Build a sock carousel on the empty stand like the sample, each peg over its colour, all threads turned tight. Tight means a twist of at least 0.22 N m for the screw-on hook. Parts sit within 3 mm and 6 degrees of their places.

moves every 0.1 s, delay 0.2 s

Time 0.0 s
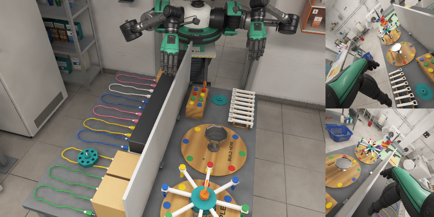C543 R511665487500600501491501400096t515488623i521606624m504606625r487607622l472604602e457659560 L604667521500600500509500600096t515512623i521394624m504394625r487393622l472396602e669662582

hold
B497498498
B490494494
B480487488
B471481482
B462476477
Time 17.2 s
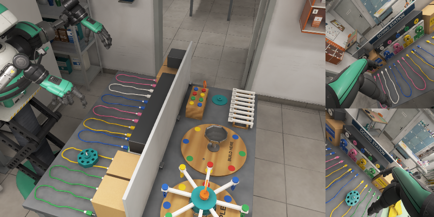C543 R409668431500600500600500492096t515488623i524605624m506606625r490539570l478538561e326660384 L416667540500600500404500526096t515512623i521394624m504394625r487393622l472396602e368662615

R500528500t500512501i500486500m500488500
R500540500500499500500t500513500i500489500m500488500
R500550499t500512500i500488500m500488500
R500558499499498500500t500513500i500487500m500488500
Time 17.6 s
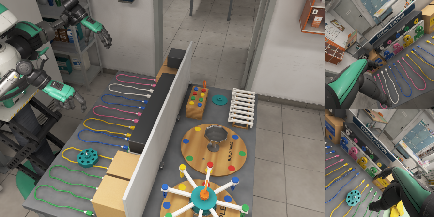C543 R409676431500600500600500493079t515499624i524590625m506595625r490540567l478539560e325662383 L416667540500600500404500526096t515512623i521394624m504394625r487393622l472396602e368662615

R500562499t500513500i500488500m500488500e485517495
R500563500500498500500t500512500i500495500m500488500e486516496
R500562500500498500500t500504500i500496500m500495500e488518497
R500563500500498500500t500502500m501495500e492518499
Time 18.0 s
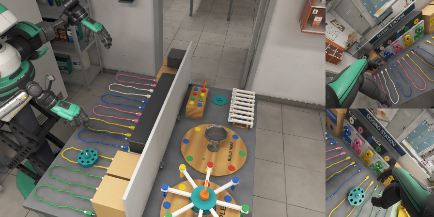C543 R409700430500600499600500495048t515515624i524576625m506580625r490540567l478539560e319670380 L416667540500600500404500526096t515512623i521394624m504394625r487393622l472396602e368662615

R500560499t500498500i500499500m500499500
R500553499500499500500t500506499i500497499m500496499r500500498l501500499
R500543500t500501500i500499500m500499500r500500499l501500500
R500532500t500504500i500498500m500498500
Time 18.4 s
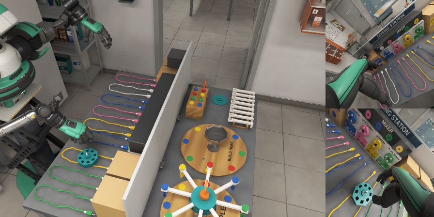C543 R409726430500600500600500497041t515518624i524573625m506574625r490540567l478539560e316677380 L416667540500600500404500526096t515512623i521394624m504394625r487393622l472396602e368662615

R500521500t500509499i499496500m500495499r500500498l500501498
R500510500t500501500i500501500m500501500r500500501l500501500
Rt500498500m500502500r500500501l500500501
hold
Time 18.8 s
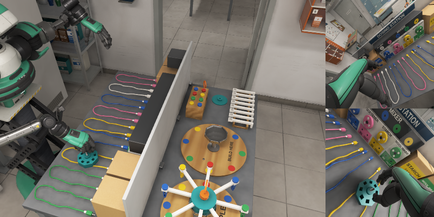C543 R409738430499600500600501498029t515525624i523570625m506570625r490540565l479540558e315682380 L416667540500600500404500526096t515512623i521394624m504394625r487393622l472396602e368662615

hold
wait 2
R500498499
hold
R500499500
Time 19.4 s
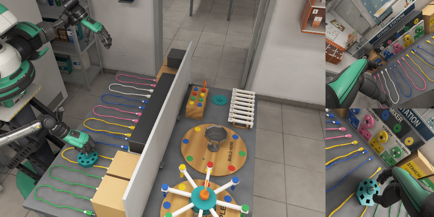C543 R409738430500600500600500498037t515521624i524573625m506573625r490540566l478539560e315682380 L416667540500600500404500526096t515512623i521394624m504394625r487393622l472396602e368662615

hold
hold
R500506502500499499500
R499512503
R499520502
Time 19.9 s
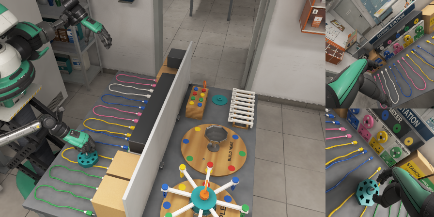C543 R409738430500600500600500498037t515521624i524573625m506573625r490540566l478539560e315682380 L416667540500600500404500526096t515512623i521394624m504394625r487393622l472396602e368662615

R500523501
R500522500
R499517500
R500509500
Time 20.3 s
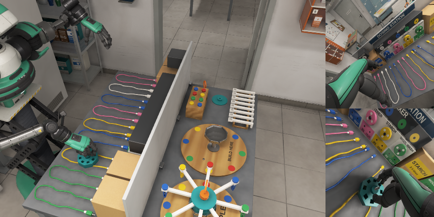C543 R409746431500600500600500499037t515521624i524573625m506573625r490540566l478539560e315685381 L416667540500600500404500526096t515512623i521394624m504394625r487393622l472396602e368662615

hold
hold
hold
hold
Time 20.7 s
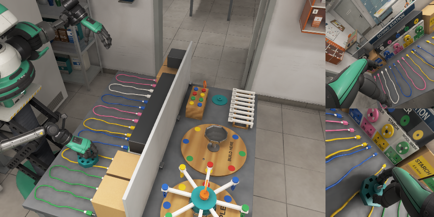C543 R409749431501600500600499499037t515521624i524573625m506573625r490540566l478539560e315687381 L416667540500600500404500526096t515512623i521394624m504394625r487393622l472396602e368662615

R499500500t500499501
R499499500
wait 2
Rt500503500i500498500m500498500
Rt500506499i500496500m500496500
R500499500i500496500m500496500
Rt500505500i500496500m500496500
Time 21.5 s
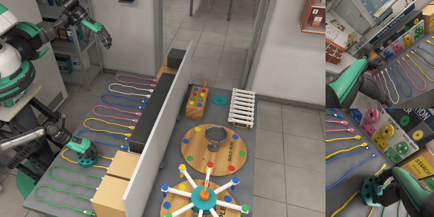C543 R409749431500600500600500499035t515522625i524572625m506572625r490540566l478539560e315686381 L416667540500600500404500526096t515512623i521394624m504394625r487393622l472396602e368662615

Rt500503500i500496500m500496500
Rt500503500i500496500m500496500
Rt500504500i500496500m500496500
Rt500499500i500501500m500496500
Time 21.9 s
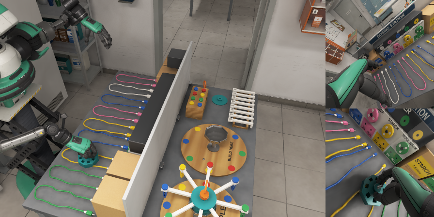C543 R409749431501600500600499499025t515527624i524567625m506567625r490540566l478539560e315686381 L416667540500600500404500526096t515512623i521394624m504394625r487393622l472396602e368662615

Ri500501500m500496500
Rt500505499i499497500m500499500
Rt501515496i499492498m500497498r500500497l500500498
Rt501516496m500496498l501500497
R500498500t501516496i499492498m500494498r500500497
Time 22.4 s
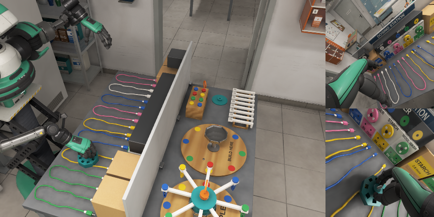C543 R409749431501600500600499499023t515526624i524566626m506563625r490540566l478539560e315686381 L416667540500600500404500526096t515512623i521394624m504394625r487393622l472396602e368662615

R500490500t502516496i499492498m500493498r500500497l501501497
R500479500t502516495i499491497m500493497r500500497e501489498
R500465500t502516495m499492496r500500497l501500498
R499453500t502517495i498490497r500500497l500500498
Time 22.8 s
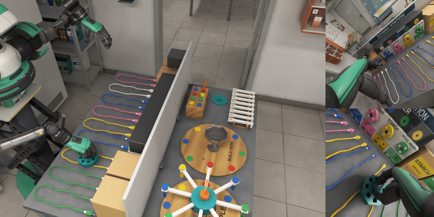C543 R409747431501600500600499499020t515530624i524566626m506564625r490540563l479539557e315686381 L416667540500600500404500526096t515512623i521394624m504394625r487393622l472396602e368662615

R498442499t502519494i498490497m500492497l500500498
R497436498500501500500t502522493i498489497m500491497r500501497l500500498
R495434496500503501500m500491496l500501498
R492434495500505501500i498488497r500501498
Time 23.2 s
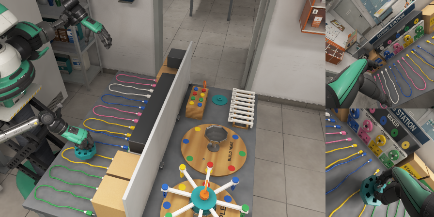C543 R409726431501600500600499499020t515530624i524565625m506563625r490540559l479540553e314678379 L416667540500600500404500526096t515512623i521394624m504394625r487393622l472396602e368662615

R490434492500507500500m500490496r500501498l500501499e499478498
R488435490500508500500e500477499
R485436488501508501500e499480499
R483437487501508501500i498488496r499502499l500501499e500482500
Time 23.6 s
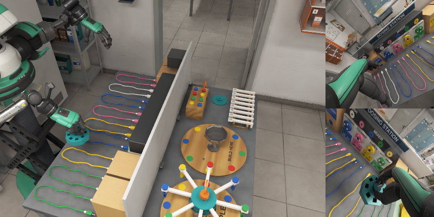C543 R406702429501600499600499492019t515530624i524565626m506563625r490541557l478541552e314672379 L416667540500600500404500526096t515512623i521394624m504394625r487393622l472396602e368662615

R482437485500508501500e499480500
R482439484500507500500
R483444485500506500500
R484451487500505501500
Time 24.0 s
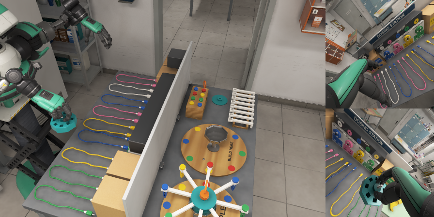C543 R399676423500600500598500481019t515530624i524565626m507563625r490543556l478542551e314663379 L416667540500600500404500526096t515512623i521394624m504394625r487393622l472396602e368662615

R488462490500503501500
R492473493500502500500
R496486497
hold
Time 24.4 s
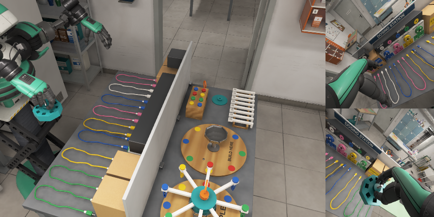C543 R393655417500600500597500474019t515530624i524565625m507563625r489543555l478542551e315656380 L416667540500600500404500526096t515512623i521394624m504394625r487393622l472396602e368662615

hold
hold
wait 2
R500500500
hold
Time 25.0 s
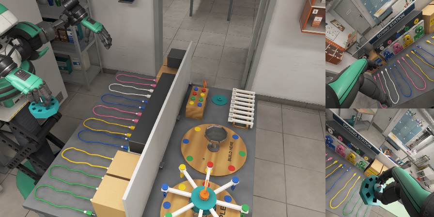C543 R392653417500600500596500473019t515530624i524565625m507563625r489543555l478542551e315656380 L416667540500600500404500526096t515512623i521394624m504394625r487393622l472396602e368662615

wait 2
B500501500
B500505500
B499510499
R500499502 B499516499
B498521499
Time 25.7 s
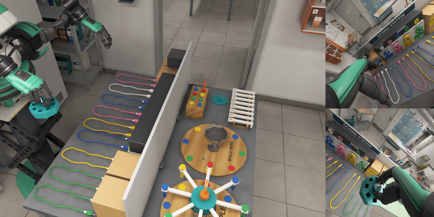C543 R392653417500600500596500473019t515530624i524565625m507563625r489543555l478542551e316656381 L416667540500600501404500526096t515512623i521394624m504394625r487393622l472396602e368662616

B498527499
B498532499
B498537499
B497541498
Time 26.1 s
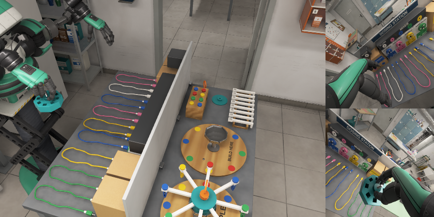C543 R394653426500600500596500473019t515530624i524565625m507563625r489543555l478542551e317656389 L418667550500600501404500527096t515512623i521394624m504394625r487393622l472396602e370662624

B497544498
B497548498
B497552498
B496555497
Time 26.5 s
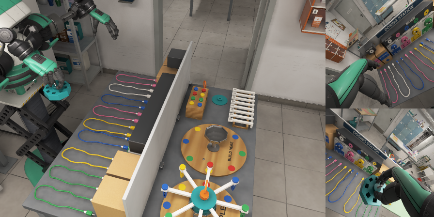C543 R398653446500600500596500472019t515530624i524565625m507563625r489543555l478542551e321656410 L423667569500600500404500527096t515512623i521394624m504394625r487393622l472396602e375662645

B496557497
B496559497
B496560498
B496561498
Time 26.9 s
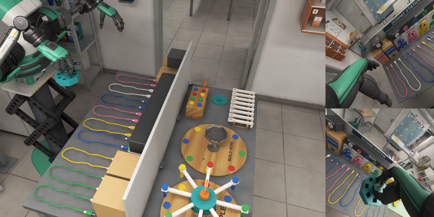C543 R402653465500600500596500472019t515530624i524565625m507563625r489543555l478542551e324656427 L427667588500600500404500528096t515512623i521394624m504394625r487393622l472396602e380662661

B496561497
B496561497
B496560497
B496559498
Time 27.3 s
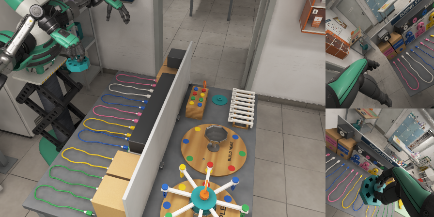C543 R407653489500600500596500471019t515530624i524565625m507563625r489543555l478542551e328656451 L433667612500600500404500529096t515512623i521394624m504394625r487393622l472396602e386662686

B497558497
B497556498
B497553498
B496549498
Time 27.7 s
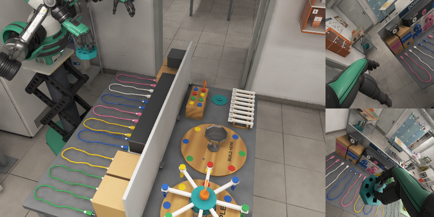C543 R412653513500600500595500470019t515530624i524565625m507563625r489543555l478542551e333656475 L439667635500600500404500529096t515512623i521394624m504394625r487393622l472396602e393662709

B497546497
B497542498
B497538499
B497533499
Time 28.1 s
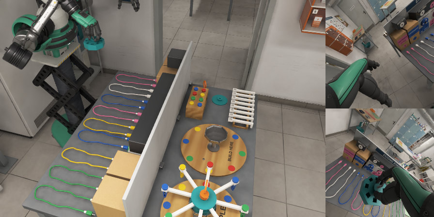C543 R416653532500600500595500469019t515530624i524565625m507563625r489543555l478542551e337656496 L444667654500600500405500530096t515512623i521394624m504394625r487393622l472396602e399662729

B498528498
B499523499
B499517499
B499512500
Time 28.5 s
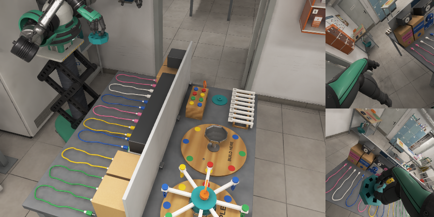C543 R419653545500600500595500469019t515530624i524565625m507563625r489543555l478542551e340656510 L448667667500600500405500530096t515512623i521394624m504394625r487393622l472396602e402662743

B500506500
B500503498
B500504493
B500509487
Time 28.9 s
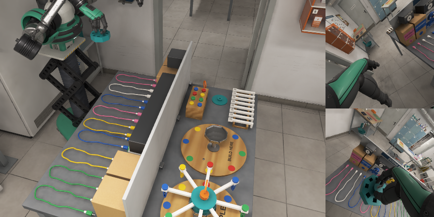C543 R420653549500600500595500469019t515530624i524565625m507563625r489543555l478542551e341656515 L449667671500600500405500530096t515512623i521394624m504394625r487393622l472396602e404662748

B500514480
B500519473
B500524466
B500528459
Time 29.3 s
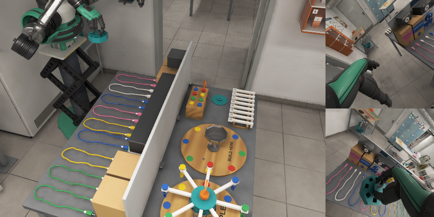C543 R416653548500600500593500464019t515530624i524565625m507563625r489543555l478542551e336656520 L452667669501600500407500536096t515512623i521394624m504394625r487393622l472396602e411662749

B500532452
B501535446
B501539441
B502543436
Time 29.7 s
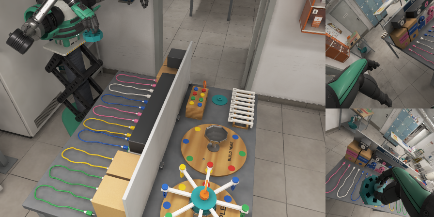C543 R409653550500600500589500454019t515530624i524565625m507563625r489543555l478542551e328656529 L458667666501600500411500546096t515512623i521394624m504394625r487393622l472396602e424662750

B502547431
B502549426
B502551423
B503554420
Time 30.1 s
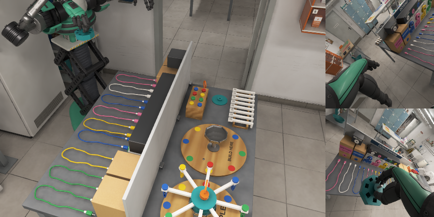C543 R397653555500600500578500438019t515530624i524565625m507563625r489543555l478542551e314656548 L467667659501600500421500562096t515512623i521394624m504394625r487393622l472396602e449662748

B503556417
B503557414
B503558413
B503559412
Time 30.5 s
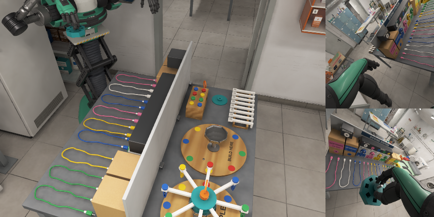C543 R384653563500600500561500421019t515530624i524565625m507563625r489543555l478542551e302656575 L477667648501600500438500579096t515512623i521394624m504394625r487393622l472396602e480662739

B503559411
B503559411
B503558413
B503557414
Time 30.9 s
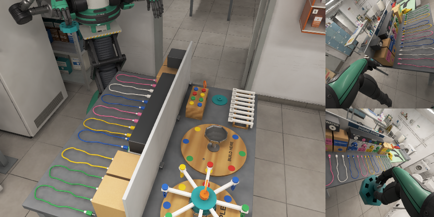C543 R373653575500600500539500408019t515530624i524565625m507563625r489543555l478542551e297656608 L484667634501600500460500592096t515512623i521394624m504394625r487393622l472396602e509662721

B503556416
B503555418
B503553422
B502550425
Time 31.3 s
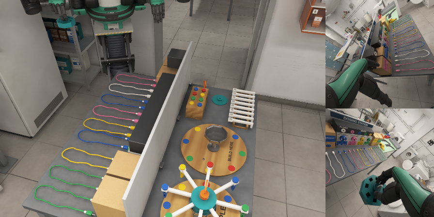C543 R365653591500600500513500401019t515530624i524565625m507563625r489543555l478542551e301656647 L488667617501600500487500599096t515512623i521394624m504394625r487393622l472396602e538662690

B502547430
Rt503521493m499490496 B501544434
B501541439
B501537444
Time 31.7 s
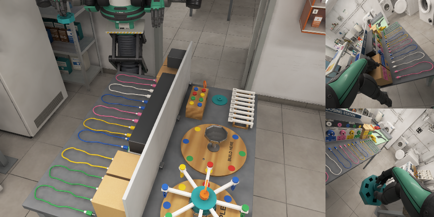C543 R362653604500600500492500400019t515530624i524565625m506563625r489543555l478542551e311656672 L488667604500600500507500600096t515512623i521394624m504394625r487393622l472396602e552662665

B501533451
B500528457
B500524464
B500520470
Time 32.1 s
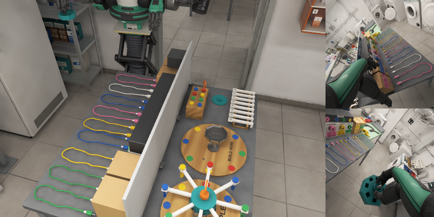C543 R362653612500600500479500402019t516530624i524565625m506563625r489543555l478542551e319656685 L486667596500600500521500598096t515512623i521394624m504394625r487393622l472396602e557662650

B500516477
B500511484
B500505492
B500502497
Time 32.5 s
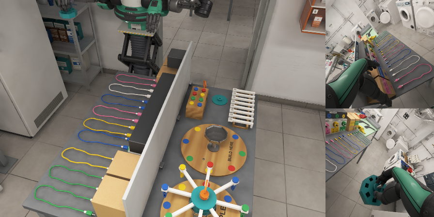C543 R362653618500600500471500404019t516530624i524565625m506563625r489543555l478542551e327656696 L484667591500600500529500596096t515512623i521394624m504394625r487393622l472396602e561662637

B500503500
B500507500
B500511500
B500516500
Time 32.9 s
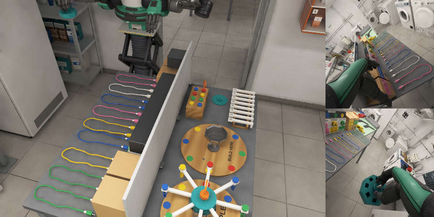C543 R361653618500600500470500405019t516530624i524565625m506563625r489543555l478542551e327656696 L484667591501600500529500596096t515512623i521394624m504394625r487393622l472396602e561662636

B500520501
B500523500
B500526500
Rt501521492m500491496 B500530500
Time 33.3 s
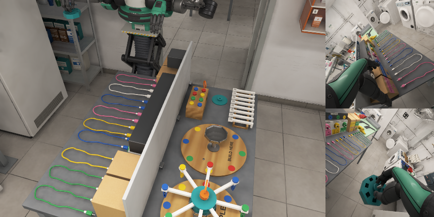C543 R370653616500600500470500405019t516530624i524565625m506563625r489543555l478542551e336656694 L492667588500600500529500596096t515512623i521394624m504394625r487393622l472396602e569662634

B500534500
B500537500
B500541500
B500544500
